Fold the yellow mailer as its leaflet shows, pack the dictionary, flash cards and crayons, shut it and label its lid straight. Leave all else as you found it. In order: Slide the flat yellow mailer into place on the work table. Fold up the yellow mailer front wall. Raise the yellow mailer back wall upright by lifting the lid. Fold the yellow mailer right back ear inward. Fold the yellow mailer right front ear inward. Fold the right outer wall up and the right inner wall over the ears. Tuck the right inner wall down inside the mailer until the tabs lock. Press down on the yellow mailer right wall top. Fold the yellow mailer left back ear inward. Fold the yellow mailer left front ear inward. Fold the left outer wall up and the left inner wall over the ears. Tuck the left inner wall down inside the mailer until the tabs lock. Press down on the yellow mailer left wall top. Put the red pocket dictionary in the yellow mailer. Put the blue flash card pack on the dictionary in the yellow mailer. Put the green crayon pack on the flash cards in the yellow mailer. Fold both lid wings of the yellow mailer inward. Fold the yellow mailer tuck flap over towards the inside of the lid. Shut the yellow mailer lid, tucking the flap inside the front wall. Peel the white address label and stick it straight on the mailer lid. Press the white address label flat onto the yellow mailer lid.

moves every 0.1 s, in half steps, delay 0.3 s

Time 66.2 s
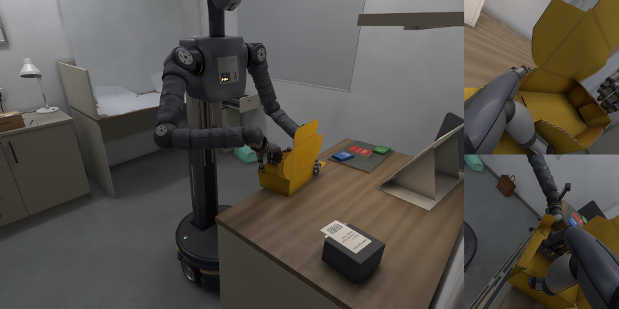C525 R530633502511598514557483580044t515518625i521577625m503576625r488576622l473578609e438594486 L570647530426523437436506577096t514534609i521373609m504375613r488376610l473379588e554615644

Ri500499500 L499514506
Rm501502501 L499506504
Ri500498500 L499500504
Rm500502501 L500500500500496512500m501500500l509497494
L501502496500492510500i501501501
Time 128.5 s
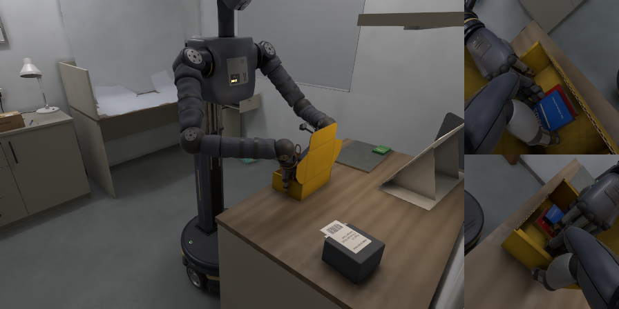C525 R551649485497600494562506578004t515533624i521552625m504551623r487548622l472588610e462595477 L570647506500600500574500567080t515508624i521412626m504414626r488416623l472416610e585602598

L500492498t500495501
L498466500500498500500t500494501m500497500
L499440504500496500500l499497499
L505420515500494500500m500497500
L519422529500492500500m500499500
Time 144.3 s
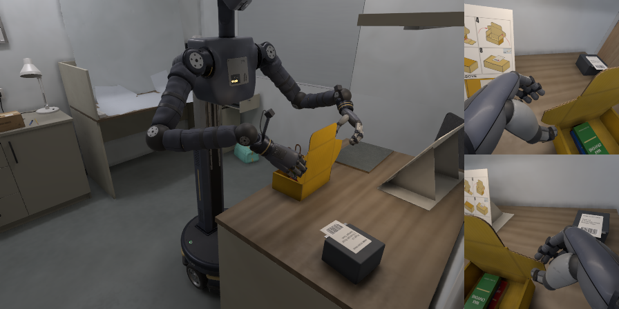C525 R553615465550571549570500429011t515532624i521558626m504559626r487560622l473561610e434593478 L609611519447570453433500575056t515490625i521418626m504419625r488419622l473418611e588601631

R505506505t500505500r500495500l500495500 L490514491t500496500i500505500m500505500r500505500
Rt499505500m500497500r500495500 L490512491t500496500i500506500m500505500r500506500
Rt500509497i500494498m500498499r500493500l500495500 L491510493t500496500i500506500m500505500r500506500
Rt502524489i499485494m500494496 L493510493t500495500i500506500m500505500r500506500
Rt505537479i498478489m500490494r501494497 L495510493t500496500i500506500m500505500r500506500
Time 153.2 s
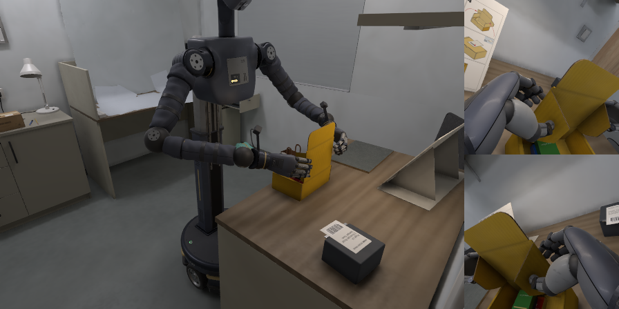C525 R561616479574534558565486425035t514521624i521571625m504570625r488571622l472590609e431596482 L592616509440534428427514567035t514479624i521429625m504429625r488429621l472427609e585602637

R517502505500498500500i500502500m500495500r500495500e515502495 L495502485500502500500i500505500m500505500r500504500l500505500
R515502504500498500500m500495500r500495500 L497500484i500505500m500505500r500505500l500505500
R514502502t501507499i500497499m500499499r500497500 L498502486500502500500i500505500m500505500r500505500l500505500
R512502502500498500500t501509499 L496502488500502500500i500505500m500505500l500505500
R509504503500496500500 L495504493500504500500i500501500m500505500r500505500l501505500
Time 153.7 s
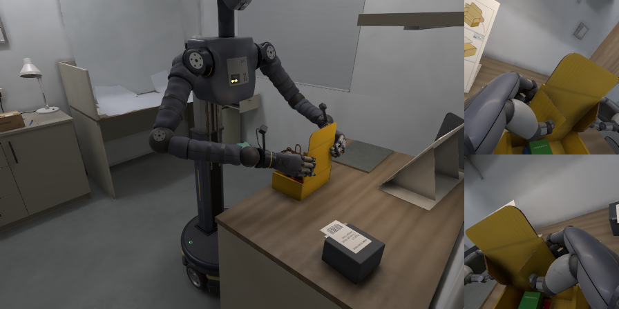C525 R565617481573534559566486426033t515519624i521570625m504564625r488564622l472590609e436596481 L590617505438534429429515568029t515480624i521436625m504436625r488435621l472434609e586603633

R505506503500494500500i500498500 L493506495500506500500m500505500r500505500l501505500
Rm500499500r500499500 Lt500497500i500503499m500501500r500506500l500505500
Rt500502500 Lt501481497i500511497m500503498l500504500
Ri500499500 Lt503466490i499518493m501507496
Rt500502500i500498500r500499500 Lt504458483i499523490m501511494r501506497
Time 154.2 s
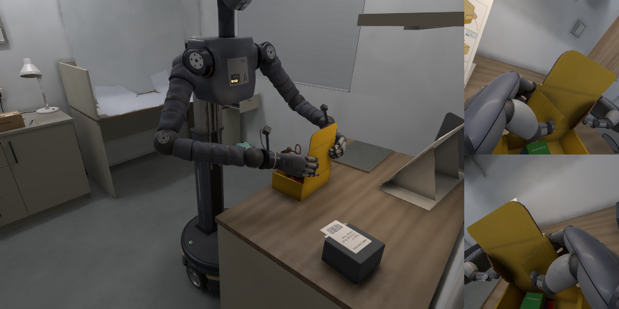C525 R567618482571534562569486429024t515526623i521566624m504564624r488562622l472590609e438599483 L589617503436533431431515571026t515481624i521439626m504442626r488443622l473441609e585604631

Rt500503500m500499500r500499500 Lt503471487i499521490
R500500500 Lt503473487i499525488m500512495l500504500
Rt500504499i500499500m500499500r500498500 L500502502i501526488m500513495r500503499
Rt500504499i500499500m500499500 L498504502t503472486i500527487m501513495r500502499l500505500
Rm500499500 Lt503470485i498526487l500504500
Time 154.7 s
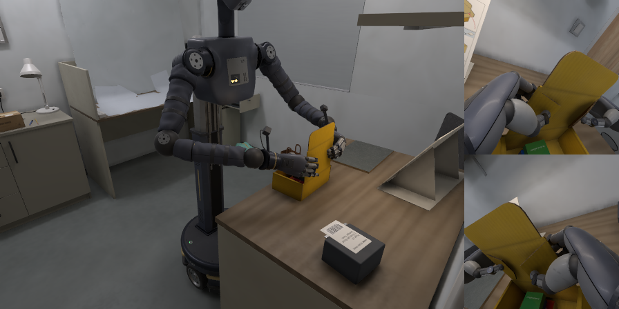C525 R567618482571534562569486429022t516526624i521564624m504562624r488561622l472590609e438599483 L589617503436533431431515571002t516463621i519445624m505446623r488447620l472445609e585604630

Ri500499500 L496504501
Rt500503500m500499500
Rr500499500
R500502498t500503500i500499500 L498506500
R500506498t500504499m500499500 L498508500t501468484i498524487m497512493l501500500
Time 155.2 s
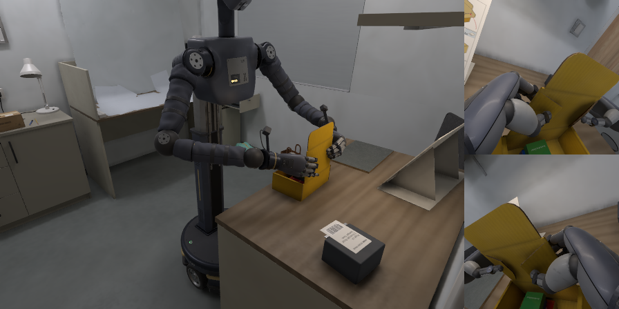C525 R567618482571534561569486429019t515528623i521563624m504561624r488559622l472590609e438599483 L589617503436533431431515571002t517465622i521448625m508448624r488449620l472451609e584604631

R500506500i500499500r500499500 L496510499
Ri500499500m500499500
Rt500503499i500499500m500499500 L498510498502502500500
Rt500504499i500498500m500498500 Lr500500501
Rt500505499r500499500
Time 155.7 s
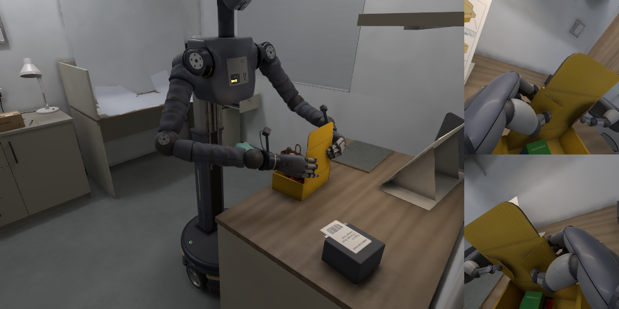C525 R567618482571534561568486429016t516530623i521561624m504560624r488558622l472590609e438600484 L589617503436533430431515571002t517465622i521447625m507448624r488449620l473451610e584605631

Rt500506499i500497500
Rt500507498i500496499m500497499r500498500 Lt501469485r500503499
R502502498t500508498i500495498m500496499r500497499
Rt500508498i499494498m500495499
R502500498t500508498
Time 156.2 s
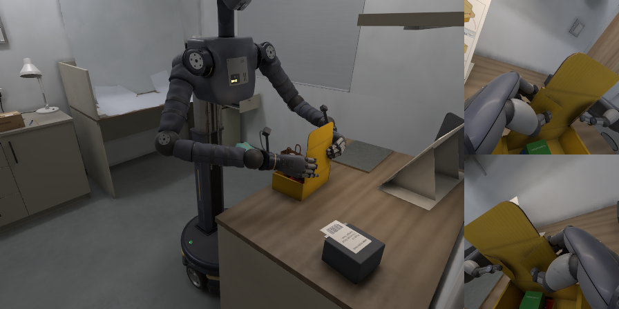C525 R567619482571534561568485429012t516533623i521560625m504559625r488558622l472590609e438600484 L589617503436533431431515571002t517465622i521447625m506448624r488449621l473451610e584605630

Rt500507498i499494498m500496498r500497499
Rt501508498i500494498m500495498l500499500 Lt500469485m499513493r500503499
Rt501509497i500493498
Rt501510497i500493498m501495498
Rt501512496i500492497m501494498r500497499 Lm503510494r501503499
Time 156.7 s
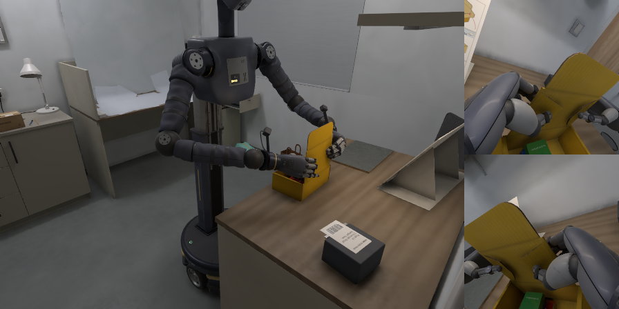C525 R567618482571534561568485429005t516537622i520557624m504556624r488555621l472590609e439600484 L589617503436533431431515571002t517465622i521448625m505449624r488450620l473451610e584605630

Rt501513496i500491497
Rt501514495m500493498
Rt502516494i499490496m500493497 Lt499469485i498523488m502512493
Rt502517494i499489496m500492497
Rt502518493i499488496m500491496r500497499
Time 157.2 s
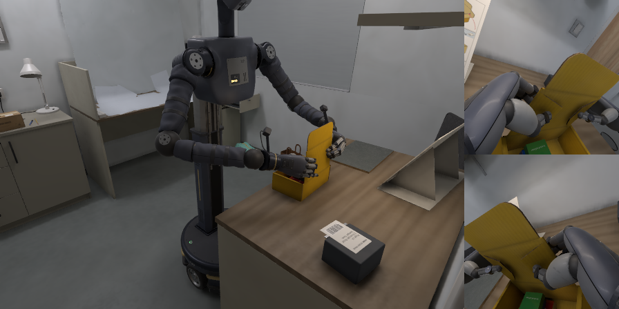C525 R567618482571534561568485429004t516537622i521556624m504555625r488555621l472586610e439600484 L589617503436533431431515571002t517465622i521448625m504449624r488450621l473451610e584605630

Rt502519492i499487495
Rt502521491i499486494m501490495r501496499
Rt503522490 L496510501t499482493i498513494m502506496r500502499
L496510503t500498500i500501500m500501500r500501500
R500502500500500500500t503524489i500485494m501489495r500496498 L495512505t500501500i501499500m500499500r500499500l500498500
Rt503525489r500495498l500503499 L495512505t500503500i501497500m500498500r500497500l500497500
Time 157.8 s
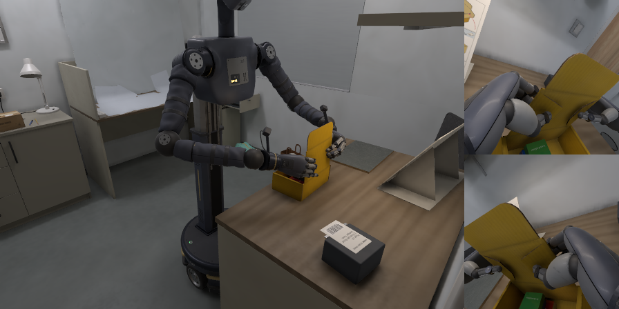C525 R567618482571534561568485429003t515537623i520556624m504555625r488554622l472586610e438600484 L589617503436533431431515571002t517466622i521448625m502449624r488450621l473451610e584605631

Rt503527488i500484494 L495508509t499504499i500497499m500497499r500496500l500497500
Rt503528487i500484493m500489494 L502504514502498502500t499507500i500490500m499490500r500492500l500489501
Rt503529486 L507504517503496504500t498516501i500483499m500478500r499480500l499476500
Rt503530485i499483491m500488493 L511502518503496504500t498526501i500473498m502471499r501467499l501469499
R500502500 L513500516503496504500t499536499i500472499m502472500r499469500l501472499
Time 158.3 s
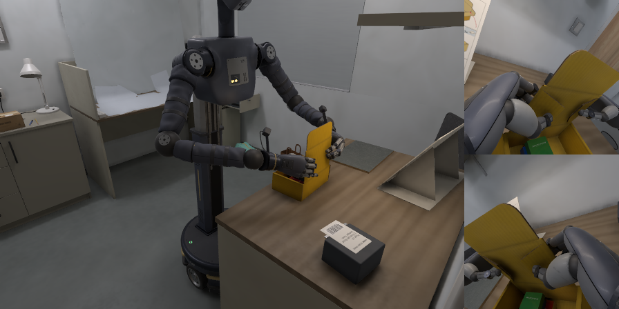C525 R567618482571534562569485429003t516537623i520555625m504554625r488554622l472586610e438601484 L589619505436534431431514571015t517471623i521441625m501443625r488444621l473446610e584604633

Rt504531484i500482491r501495498 L513500516t500536496i500474500m502475500r501474499l500475495
Rt505532483i503481491m503487493 L513500518502498502500t500521498i500477500m501478501r500478500l499480493
L514502522t500506499m501484500r501487500l500489495
Rt505533482i502480490 L516502526t500497501m501491500
L516502526r500496500l499494497
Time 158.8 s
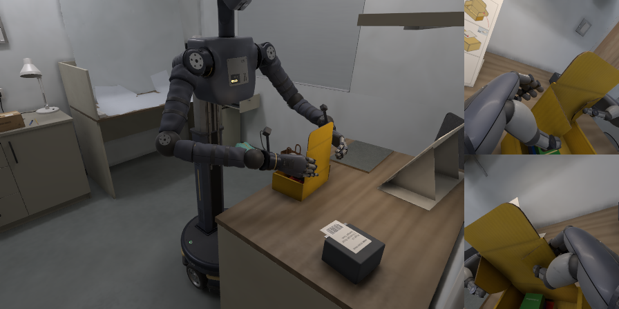C525 R567618482571534562569485429002t515538623i519555624m502554625r488553622l472586610e439601484 L592619510437534430428511569096t515516621i521398625m503399625r488399621l473403606e584603637

L516504526
L518506525
L515512520501502506500
L512524512500504514500
L511536504499506520500
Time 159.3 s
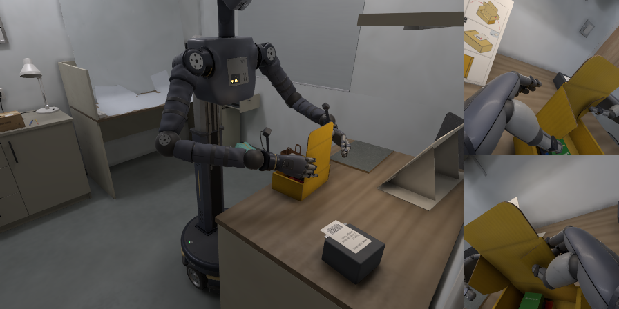C525 R567619482571534562569485429002t517537623i522555624m502554625r488553621l472586610e438601484 L596620517437534430428510569096t515512622i521394624m504394625r488393621l472396602e582603642

Rt502533482i497481490m503486492 L510542500500506524500
L504540497500506522500
L495538493501504520500
L484532489500504514500
L473524486501502506500
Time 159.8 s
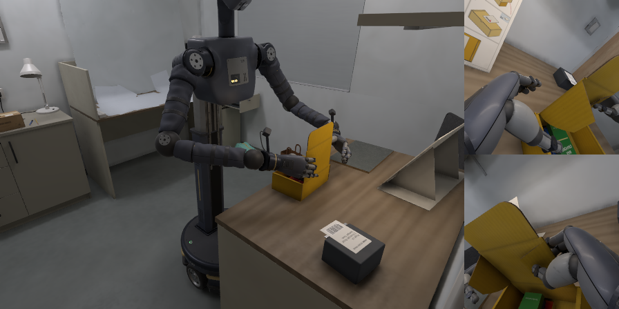C525 R567619482571534562569485429002t517537623i523555624m505554625r488553621l472586610e438601484 L599629518429522433431498573096t515512622i521394624m504394625r488393621l472396602e578607637

L469516485
L467510487500500500500
L472506489
L474504490e496502503
L478502491
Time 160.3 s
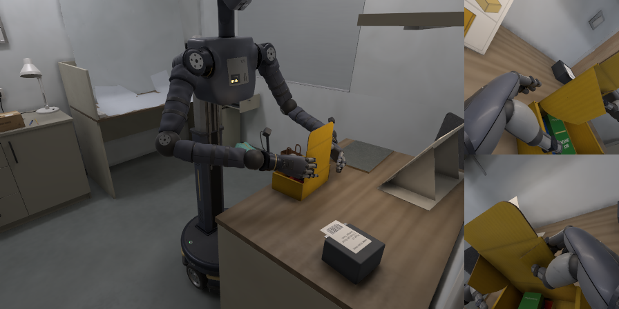C525 R567619482571534562569485429002t518537623i524555624m506554625r488553621l472587610e438600484 L592634515426517435433493574096t515512622i521394624m504394625r488393621l472396602e574611633

hold
hold
hold
hold
Rt500530485i496481491m499487493r500497499l500501500 L493500505
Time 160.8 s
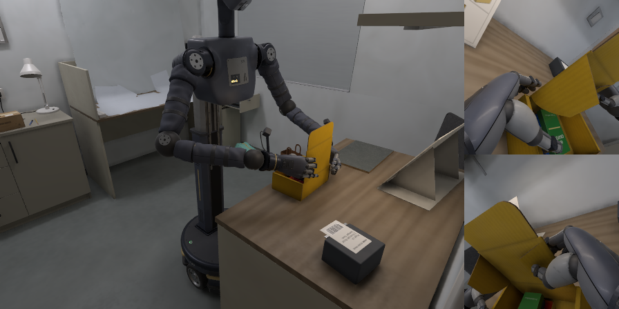C525 R567619482571534562569485429002t518537623i524555624m506554625r488553621l472587610e438600484 L588635513426517435433493574096t515512622i521394624m504394625r488393621l472396602e573611633

Rt500515494i498492496m499494497r500499499 L487500508
Rt500499500i501500500m499500500r500501500 L484500511
R498496500t500498500i501502500m500502500r500502500l500501500 L486498511
R496482501491498497500t500497500i501503500m501503500r500503500l500503499 L491500508
R492466501483496495500t500497500i501504500m501504500r500504500l500504499
R494462501482498499500t499493500i500509500m500510500r500510500l501505498
R497462505482500501500t498491500i500509500m498510500e490462465
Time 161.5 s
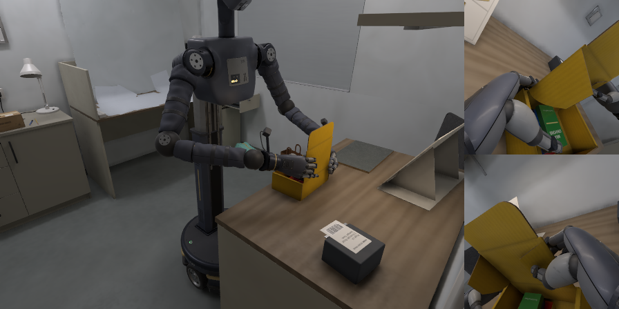C525 R567618482571534561569485429007t517534623i524557625m506555625r488554621l472588610e438600484 L585635515427517434433493574096t515512622i521394624m504394625r488393621l472396602e572611636

R499462504484502501500t498492501i497508500r500510500e493494497
R499466504484504503500t498494501i497503501m498504500l500500501e498522523 Li499501500
R503458508477506506500i498500501l500498501e509544543
R508448513465510508500l500496502
R513444514457516511500t500503500i500499500m499500500l500495501
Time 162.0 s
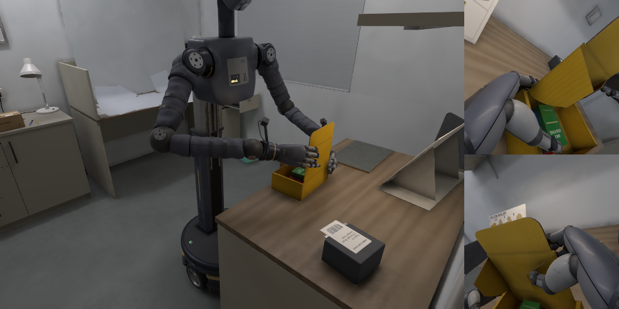C525 R566608482571544554569472433031t515522624i522569625m505567625r488567621l472593608e436596481 L585635515426517434433493574096t515512622i521394624m504394625r488393621l472396602e571611636

R515446520451520512500t500505500l500495501
R523458527449522509500l500494500 Li501499500
R533476539448522503500l500493500
R536490543453520498500
R533496537463516496500l500495500
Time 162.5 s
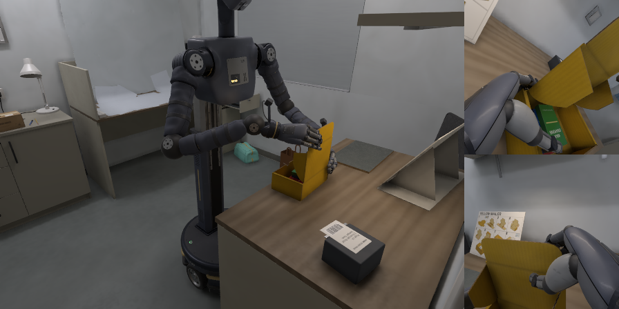C525 R569596485572564527564455437028t515524624i521567626m504567625r488568621l472587609e447610495 L585635515426517435433493574096t515512622i520395624m504394625r488393621l472396602e571611636

R522500525475512498500l500493500
R510500511488506500500l500492500
Rl500492500 Li500501500
hold
hold
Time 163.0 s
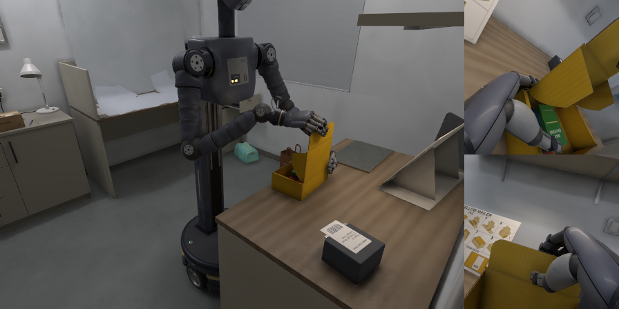C525 R577594493574567494554435446027t515526624i521567625m504567625r488568621l472576609e457618511 L585635515426517435433493574096t515512622i521393624m504394625r488393621l472396602e571611636

hold
hold
R498498502
hold
hold
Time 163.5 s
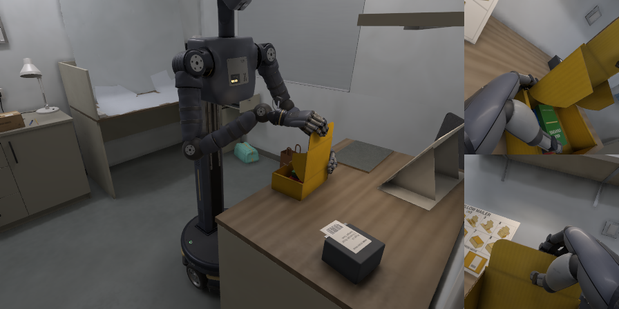C525 R577594493574567493554435447026t515526624i521567625m504567625r488568621l472570609e457618511 L585635515426517435433493574096t515512622i521394624m504394625r488393621l472396602e571611636

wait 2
Rt500501500i500499500l500499500
R504500497497498496500t500505500i500495500m500496500r500496500l500495500
R505500495497496494500
R503502495t500505500i500494500m500496500r500496500l500494500
R502500500498500498500t500505500i500494500m500496500r500496500l500494500
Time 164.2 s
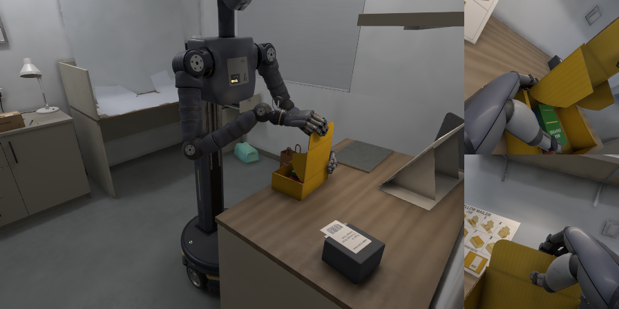C525 R577594493575566493554433448022t515528625i521565626m504566625r488566621l472567610e457618511 L585635515426517434433493574096t515512622i521394624m504394625r488393621l472396602e571611636

R497500505490500491500t500505500i500494500m500496500r500496500l500494500
R491502510483500483500t500505500i500494500m500496500r500496500l500494500
R486506513473500472500t500500499i500499499m500495500r500496500l500494500
R483508517465500463500t500500499m500495500r500496500l501494500
R479514520461500460500m500495500r500496500
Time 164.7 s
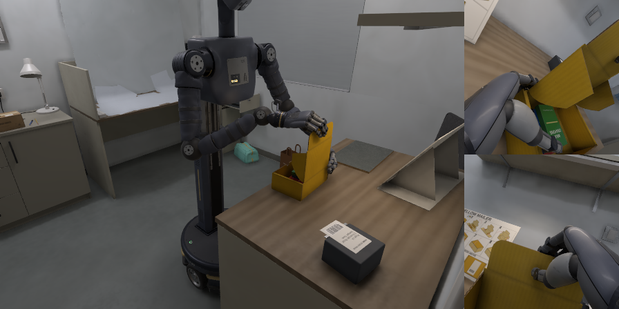C525 R576593493581558488547424455013t515532625i522560627m504560625r488560621l472558610e454619514 L585635515426517435433493574096t515512622i521394624m504394625r488393621l472396602e571611636

R479518522461500460500m500495500r500496500l501499499
R479524522468500465500t499502500m500495500r500496500
R481528521475502472500t500510498i499496499m500499499r500496500l501498499
R485532519480502477500t502525491i499486495m501496497l501498500e512496559
R488538514483502483500t504537482i498477491m501493495l501498499e507498529
